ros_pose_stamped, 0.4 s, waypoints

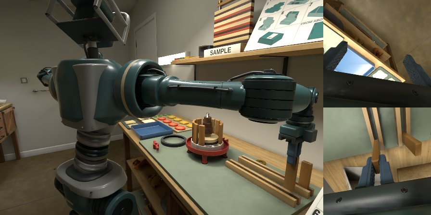R 311 -616 173, 0 0 -100, 88 -48 0, 11. L 302 359 353, 0 0 -100, 0 100 0, 110. Base. Camera -351 -561 461, 80 56 -20, 57 -82 -2
right_pose: {position: {x: 0.3110, y: -0.6158, z: 0.1729}, orientation: {x: 0.860, y: 0.511, z: 0.000, w: 0.000}}
right_gripper: {position: 0.0110}
left_pose: {position: {x: 0.3019, y: 0.3585, z: 0.3534}, orientation: {x: -0.001, y: 1.000, z: -0.001, w: 0.000}}
left_gripper: {position: 0.1100}
base: {forward: 0.0000, left: 0.0000, turn_left: 0.000}

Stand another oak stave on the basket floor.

right_pose: {position: {x: 0.3571, y: -0.4864, z: 0.2260}, orientation: {x: 0.740, y: 0.672, z: -0.004, w: -0.001}}
right_gripper: {position: 0.0000}
left_pose: {position: {x: 0.3018, y: 0.3587, z: 0.3533}, orientation: {x: -0.001, y: 1.000, z: -0.001, w: 0.000}}
base: {forward: 0.0000, left: 0.0001, turn_left: 0.000}
